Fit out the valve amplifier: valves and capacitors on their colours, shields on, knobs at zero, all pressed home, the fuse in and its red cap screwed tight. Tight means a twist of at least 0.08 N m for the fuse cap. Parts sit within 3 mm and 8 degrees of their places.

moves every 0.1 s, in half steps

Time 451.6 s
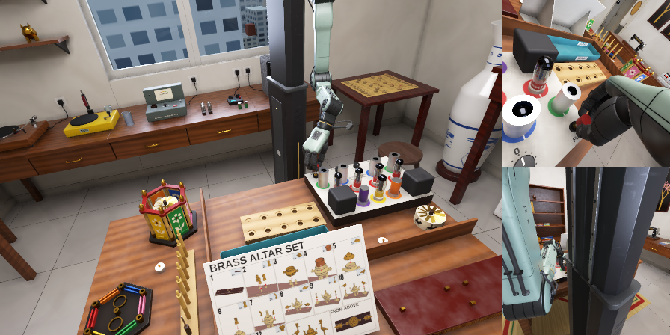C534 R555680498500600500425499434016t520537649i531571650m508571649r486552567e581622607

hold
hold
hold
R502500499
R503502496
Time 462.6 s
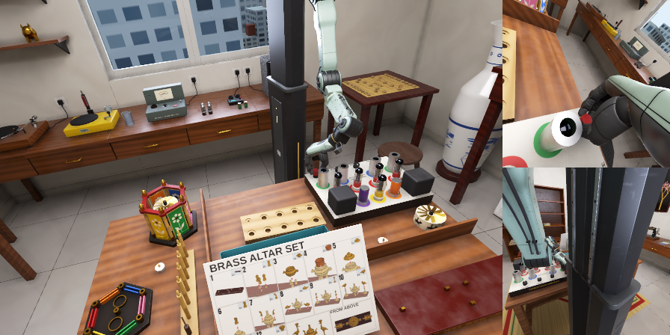C534 R555686497499600499417500556015t520539648i531571650m508574649r487549570e582612569

R503498505
Rr500501498
R501500502500500500500
hold
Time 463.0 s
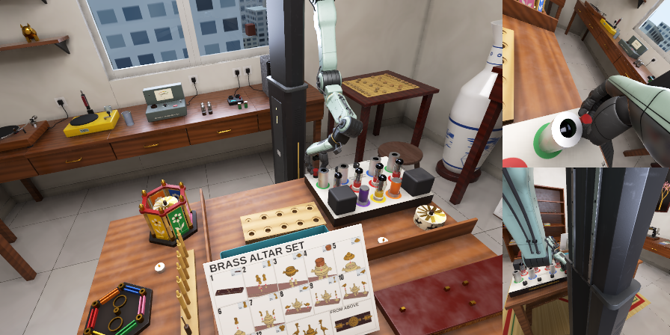C534 R555686497499600499418500557015t520539648i531571650m508574649r487551568e582611568

R501498502t500518494m500492497r500501499
hold
Rt500512497i499493498m500495498
R502498504501494497500t500503499i500498499m500499499r500499500
R503498505501492497500t500499500i500501500m499500500
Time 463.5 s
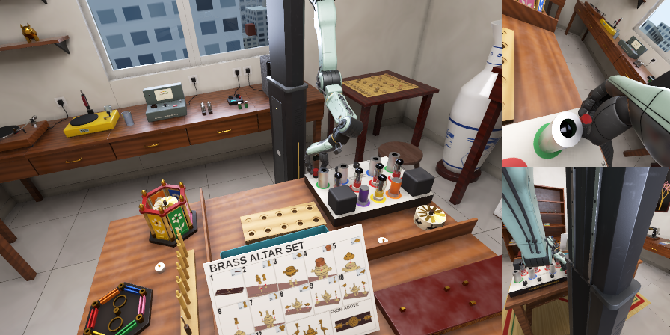C534 R555686497499600499417500556015t520539648i531571650m508574649r486552567e582612568

R503500505500492500500m500501500
R504500503500480500500t499500500i499501500m500501500
R502500499499450498500t499500500m500502500
R500502500499424498500t499498500i500502500m500503500
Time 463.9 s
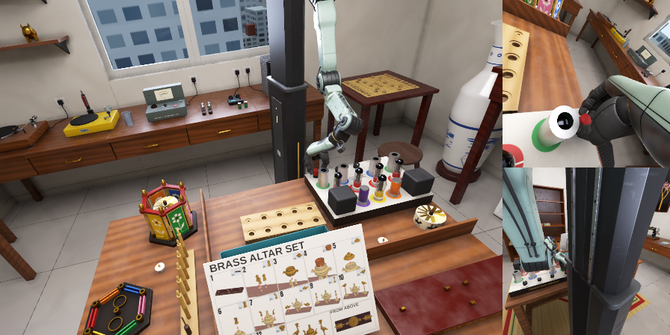C534 R555686498500600500408500539020t520536649i531574650m508576649r487551567e582614575

R500500500498412501500m500502500
R500500500498410501500t499498499i500501499m500501500
R500500500498416501500m500499500
R499500498497422499500i500502500m500499500r500499505
